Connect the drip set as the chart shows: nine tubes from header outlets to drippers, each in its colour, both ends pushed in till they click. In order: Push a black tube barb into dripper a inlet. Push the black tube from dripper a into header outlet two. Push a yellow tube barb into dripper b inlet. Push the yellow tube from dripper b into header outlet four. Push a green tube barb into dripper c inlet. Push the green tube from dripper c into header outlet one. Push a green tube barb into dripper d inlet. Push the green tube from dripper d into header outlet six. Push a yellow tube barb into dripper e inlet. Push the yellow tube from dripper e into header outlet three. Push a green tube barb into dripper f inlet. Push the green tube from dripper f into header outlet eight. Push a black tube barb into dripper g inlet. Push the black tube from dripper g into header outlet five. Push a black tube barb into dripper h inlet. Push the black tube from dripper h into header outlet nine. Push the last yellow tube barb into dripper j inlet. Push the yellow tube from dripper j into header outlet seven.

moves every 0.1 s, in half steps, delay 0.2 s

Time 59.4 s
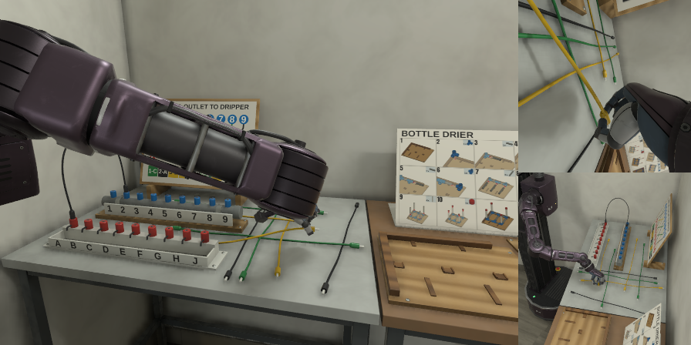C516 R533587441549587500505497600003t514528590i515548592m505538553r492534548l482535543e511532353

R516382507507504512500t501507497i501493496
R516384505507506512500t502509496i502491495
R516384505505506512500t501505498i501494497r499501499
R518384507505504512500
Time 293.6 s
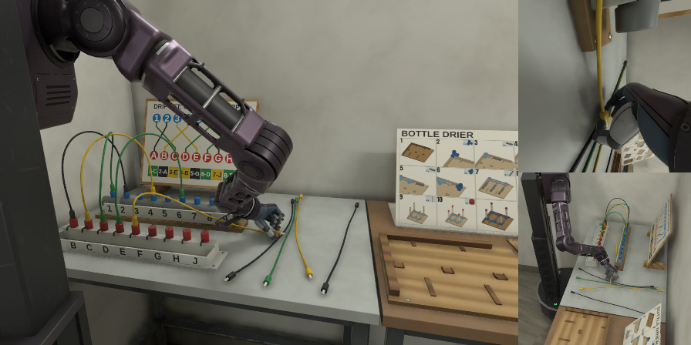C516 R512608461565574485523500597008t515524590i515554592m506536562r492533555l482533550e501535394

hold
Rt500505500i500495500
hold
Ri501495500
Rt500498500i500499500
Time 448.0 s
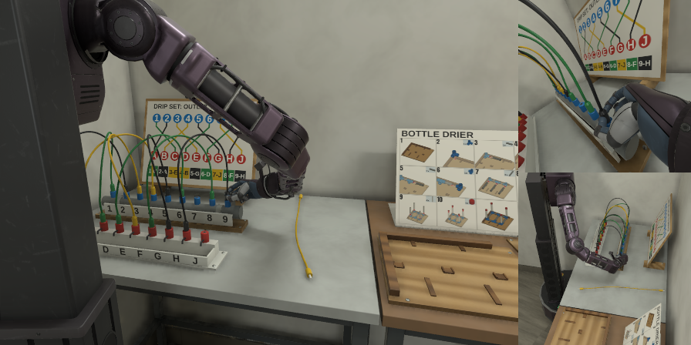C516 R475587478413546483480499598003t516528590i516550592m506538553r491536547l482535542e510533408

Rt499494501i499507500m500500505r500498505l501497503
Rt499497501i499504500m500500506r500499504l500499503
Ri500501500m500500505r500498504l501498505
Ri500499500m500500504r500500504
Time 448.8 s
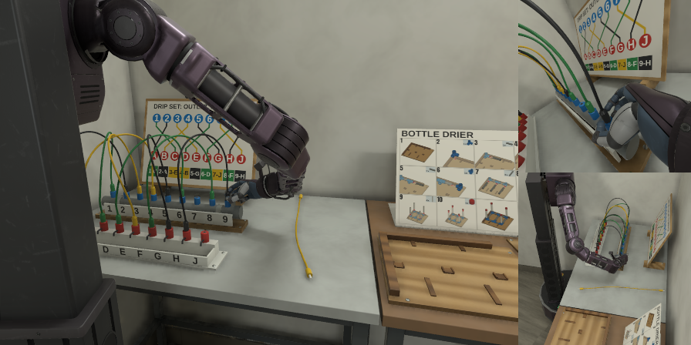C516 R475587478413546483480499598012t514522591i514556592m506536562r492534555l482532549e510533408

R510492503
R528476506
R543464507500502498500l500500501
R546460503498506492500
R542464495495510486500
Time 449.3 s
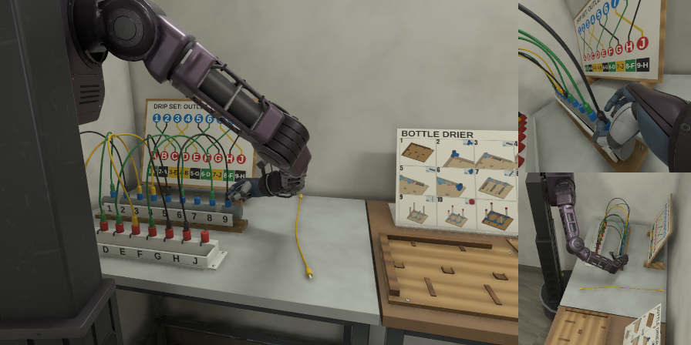C516 R480583479413547483480499598012t514522591i514556592m506537563r492534555l482532550e512531408

R535472488493516480500
R527480482490520475500
R523486481490522471500
R521488479490524471500
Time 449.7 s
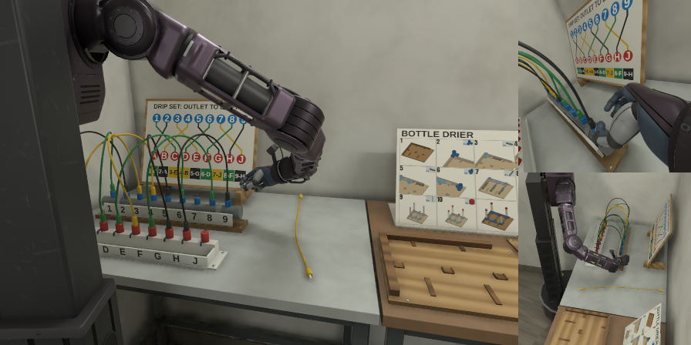C516 R488578477419558489491506599012t514522591i514556592m506537563r492534555l482532550e520520402

R521490479490524469500
R521490481488524469500
R521492481488522469500
R517494483490520475500
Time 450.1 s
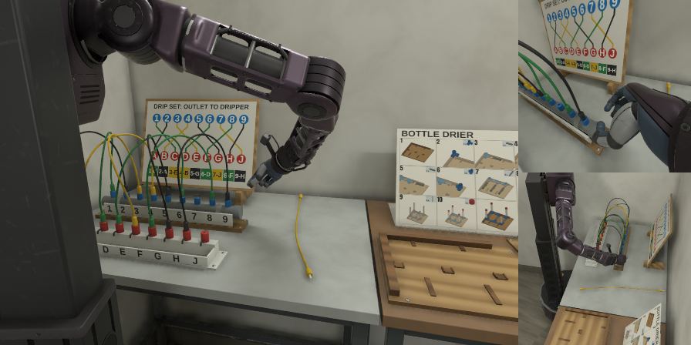C516 R494576473433574497511514598012t514522591i514556592m506537563r492534555l482532550e526501399

R511494489493514482500
R508494494495510486500
R506496494495508488500
R504498494495508490500
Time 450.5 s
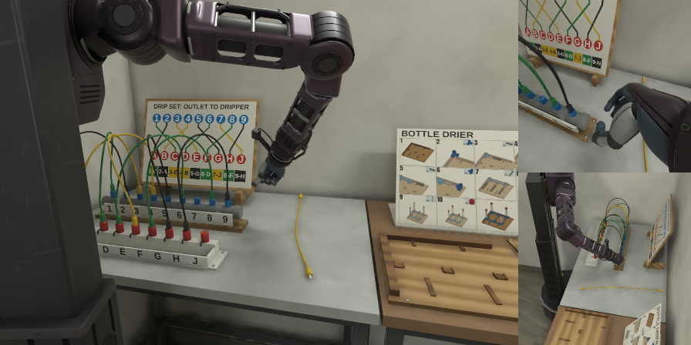C516 R497575470444583499524517596012t514522591i514556592m506537563r492534555l482532550e528489401

R502498494495508490500
R504496492495510486500
R507494488495514482500
R513492487495518478500
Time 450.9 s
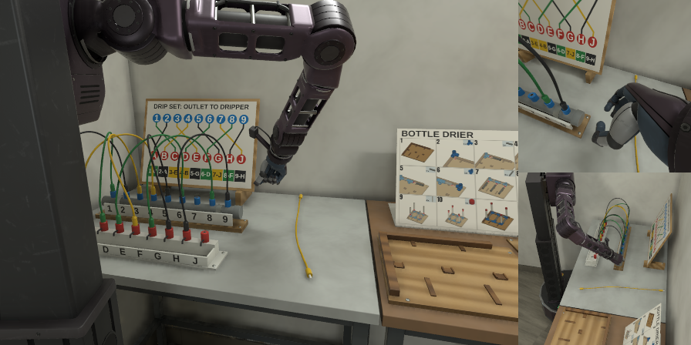C516 R499575469449586499529518594012t514522591i514556592m506537563r492534555l482532550e528486402

R517492485492522474500
R519490483490524471500
R521492481488524469500
R521492481488522469500
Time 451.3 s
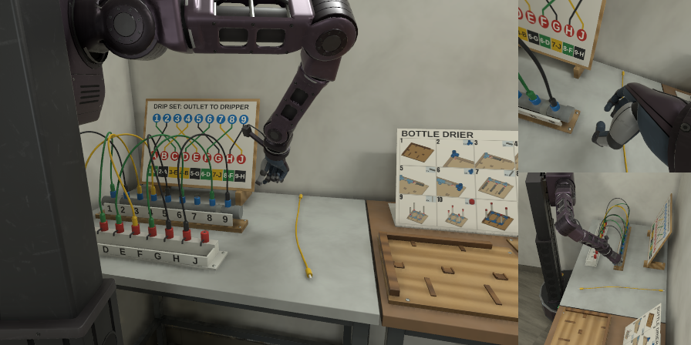C516 R503573466467594501547516587012t514522591i514556592m506537563r492534555l482532550e528482401

R519492481488522469500
R519494481488524469500
R520502471488526473500
R522510459489528477500
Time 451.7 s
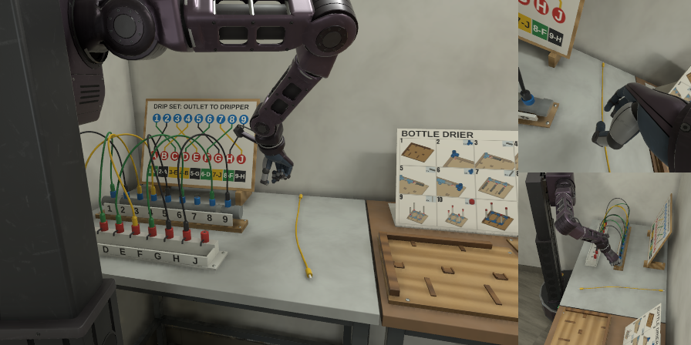C516 R508572462486599497561511578012t514522591i514556592m506537563r492534555l482532550e528483401

R522522441489532483500
R524530426489536487500
R525536418489538489500
R525538414489538491500
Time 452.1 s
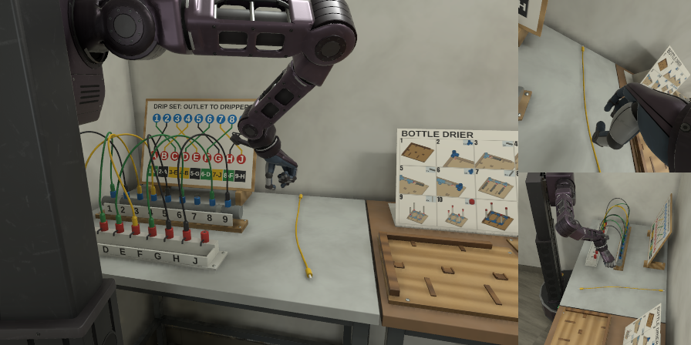C516 R514575452499600491578506562012t514522591i514556592m506537563r492534555l482532550e528486401

R525538414489538491500
R525538414489538491500
R525540414489538491500
R525540416490538493500
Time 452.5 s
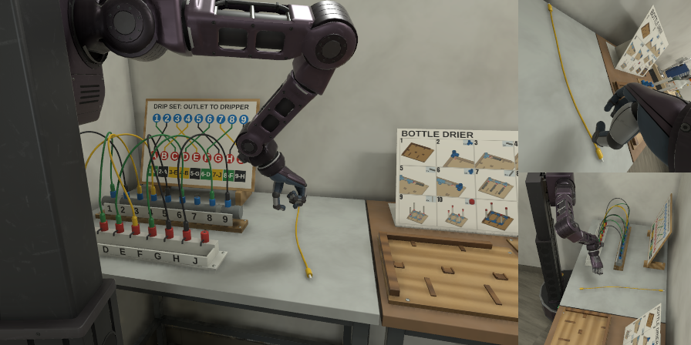C516 R520584432502599483594504535012t514522591i514556592m506537563r492534555l482532550e528489400

R522540429486536493500
R518540441482532493500
R515538457476530495500
R512530471472526498500
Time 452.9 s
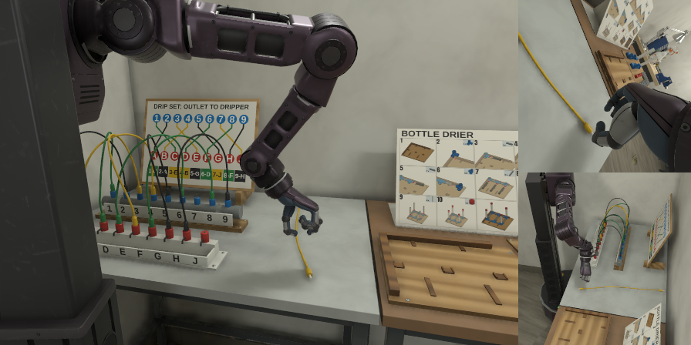C516 R525592417502597475599501512012t514522591i514556592m506537563r492534555l482532550e528495399

R505522486478516499500
R500516494490506499500
R498512500
R498508500
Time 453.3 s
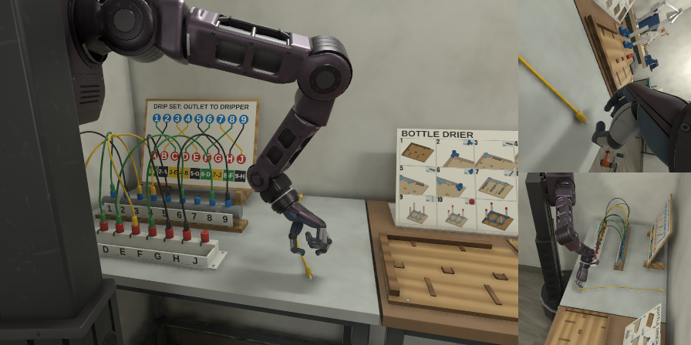C516 R527598411498591459600500496012t514522591i514556592m506537563r492534555l482532550e526502399

hold
hold
hold
hold
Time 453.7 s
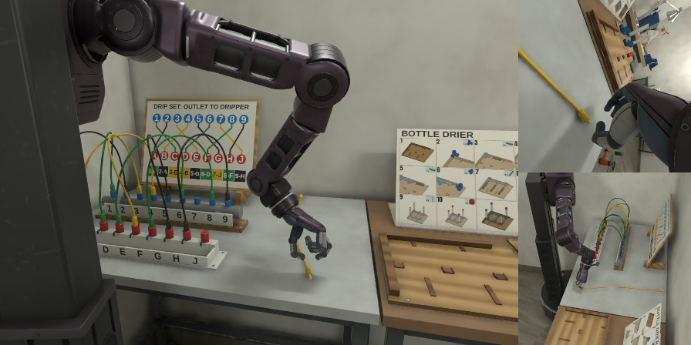C516 R527599411499591460600500497012t514522591i514556592m506537563r492534555l482532550e526503399

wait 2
R496526508500490500500t500502499i500498499
R497550514500482500500t501509496i502492496m500500498r500500499l501501498
R497546510500486500500t500504499i500496499m500500499r500499500l501500500
R496528504t501509497i502492497m500500498r500500498l500500498
R498514502t500499501i500500501m500500501r500500501l500500501
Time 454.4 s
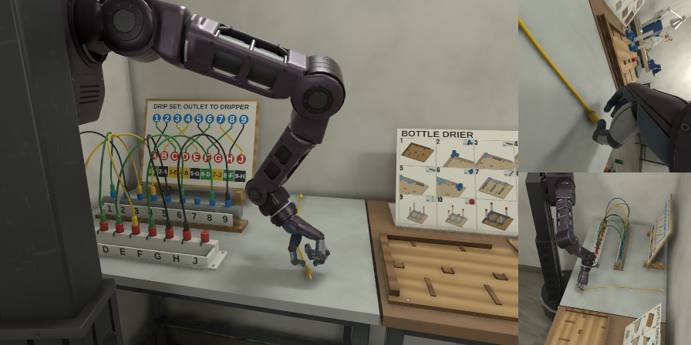C516 R527607413502591459600500505004t515528589i515551590m506537561r492534555l482533550e524510398

R498508500t501505498i501494498m500500499r500500499l500500499
R498506500t500502500i500497500m500500497r500500498l501500498
Rm500500497
Rt500501500i500498500m500500497r500500498
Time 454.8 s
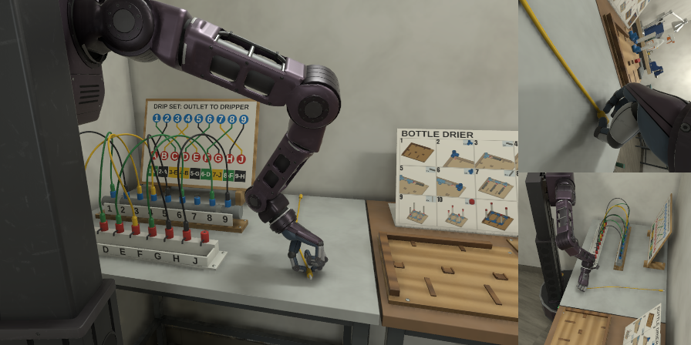C516 R527608413502591460600500505002t515529589i516550590m506537560r492534554l482533548e523512398

Rt501500500i500499500m500500497r500500498l500500498
Rm500500498
Rt500501500m500500501r500501500l501500500
Rt500499500i500501500m500500502r500500501l500500501
Rt500497500i500503500
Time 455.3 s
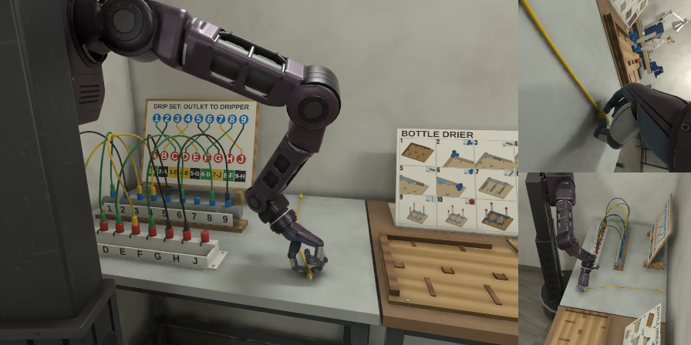C516 R527609413502591460600500505003t515528589i515550590m506537556r492534551l482533546e523512398

Rt499494501i499506500
Rt498486502i498516501m500500502r500500502l500500501
Rt497487501m500500503
Rt498490500l500500501
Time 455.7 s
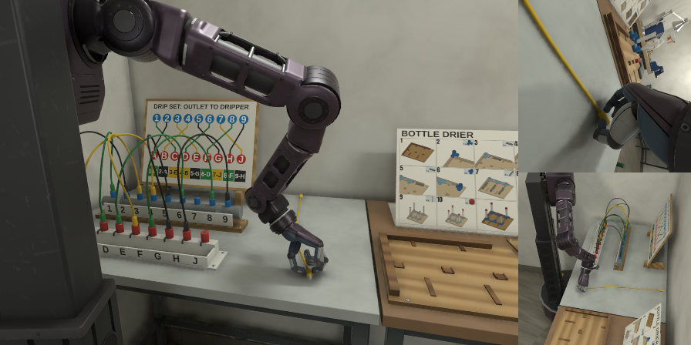C516 R527609413502591460600500505013t514521590i514557591m506537559r492534552l482533547e523512398

Rt500495500m500500502r500500502l500500501
Rt501498500l500500501
Ri500501500l500500501
Rl500500502
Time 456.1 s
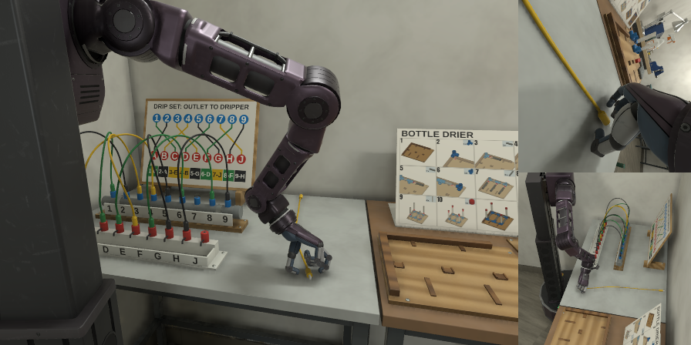C516 R527609413502591460600500505028t513511591i513567591m506537562r492534555l482533548e523512398

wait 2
R498490500
R498482500
R498486500
hold
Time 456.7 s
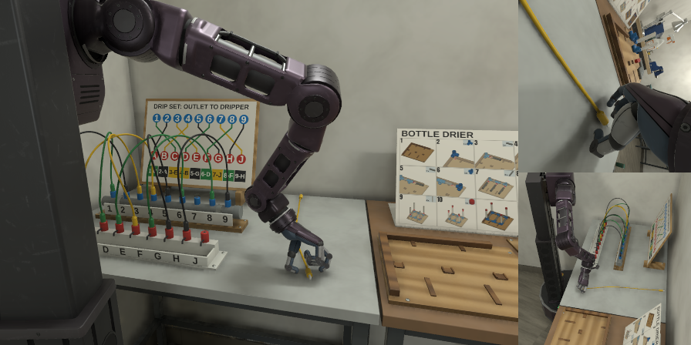C516 R527607413502592460600500505028t513511591i513568591m506537562r492534555l482533550e524511398

hold
R500490498t500504500i500494500
R500480496t501508500i500495500
R498474496t500507499i500494499m500500499r500500499l501500499
R498474496t500502500i500496500m499500501r500500501l501500500
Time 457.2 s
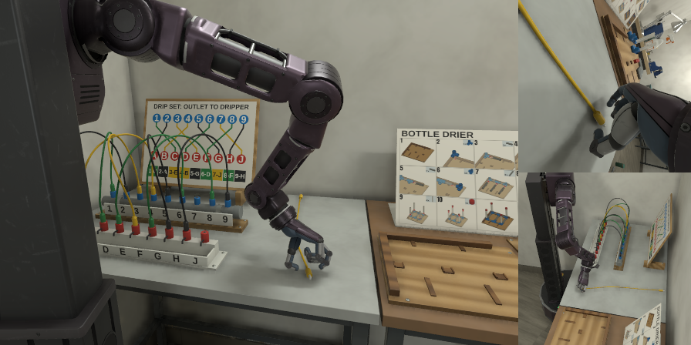C516 R527605413502592460600500505025t513513591i513565591m506537562r492534555l482533550e525508398

R498476496t501505500i501495500
R500478496t501501501m500500501r500500501
R498486498t501502500i501497501
Rt500502500
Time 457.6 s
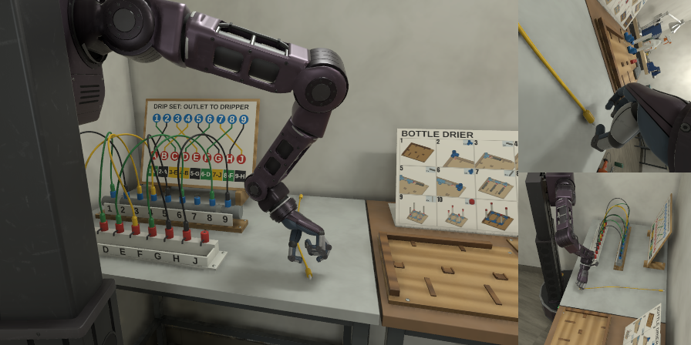C516 R527600411502591460600500505015t514520591i514558591m505537563r492534556l483533550e526503398

R498498500t500504498i500495498m500500499r500500499l500500499
Rt501512495i502487494m500500497r500500497l500500498
Rt500501499i500498499m499500500r500500499l500500499
Rt500497501i499505502m500500501r500500501l500500501
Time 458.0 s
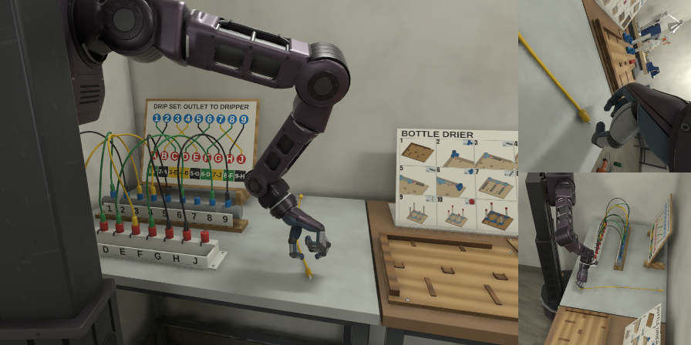C516 R527599411502591460600500505007t514525589i515552589m505537561r492534555l482533549e526503398

Rl500500501
hold
Rt500499501
hold
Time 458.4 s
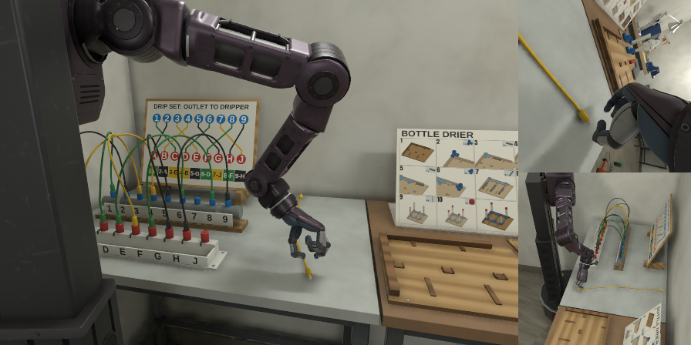C516 R527599411502591460600500505011t514523590i514556591m505537562r492534555l482533550e526503398

hold
R496526506
R497552510
R496552508
R498534504
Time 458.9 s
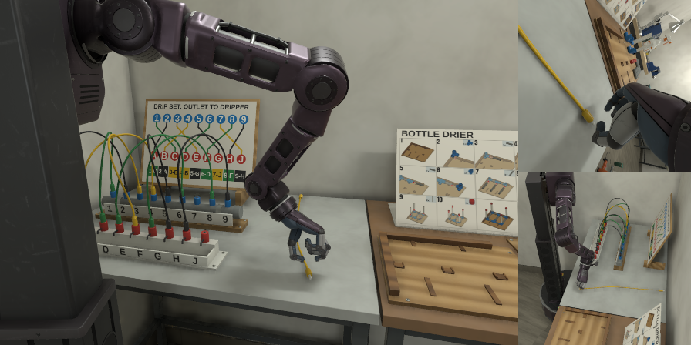C516 R526606413502591459600500505012t514522591i514557591m505537562r492534556l482533550e525508398

R498518500
R498510500
hold
hold
